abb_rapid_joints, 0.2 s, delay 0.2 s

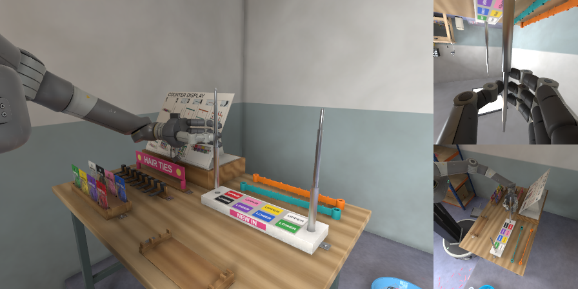R joints -41 103 -64 59 -36 94 1, 666 -138 211, -14 -99 0, 99 -14 0, 5, tips 0 -15 175, 30 14 178, 0 13 177, -30 13 178. Torso joints 868. Base. Camera -41 -343 375, 93 26 -25, 26 -96 -1
MoveAbsJ [-41.4,102.6,-64.5,59.4,-35.8,94.3,0.7], vmax, fine, tool0;
g_MoveTo 4.7;
Set_thumb [0.0,-15.2,174.6];
Set_index [30.3,13.8,177.9];
Set_middle [0.0,12.8,177.4];
Set_ring [-30.3,13.2,177.6];
Set_torso [868.5];
Set_base [0.0,0.0,0.0];

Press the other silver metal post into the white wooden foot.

MoveAbsJ [-41.1,103.4,-64.4,58.5,-36.1,94.5,0.9], vmax, fine, tool0;
g_MoveTo 0.3;
Set_thumb [0.0,21.3,152.2];
Set_index [30.3,-8.7,167.2];
Set_middle [0.0,-9.0,166.6];
Set_ring [-30.3,-8.7,166.7];
